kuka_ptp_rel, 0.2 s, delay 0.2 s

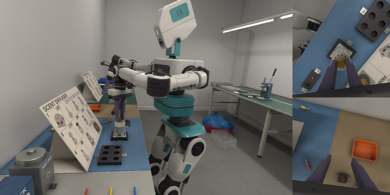R joints 93 74 -80 127 -102 90 64, 438 -329 179, 37 -8 -93, -21 -98 0, 60. L joints 87 24 -84 104 -91 95 -163, 414 58 113, 0 0 -100, 89 46 0, 25. Torso joints 353. Base. Camera 641 918 449, -39 -89 -24, -92 39 5

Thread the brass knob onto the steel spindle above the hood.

R: PTP_REL {A1 0.01, A2 0.05, A3 0.01, A4 0.06, A5 0.01, A6 0.00, A7 0.01}
L: PTP_REL {A1 0.01, A2 0.00, A3 0.02, A4 0.06, A5 0.00, A6 0.04, A7 0.53}
L: GRIP(37.6)
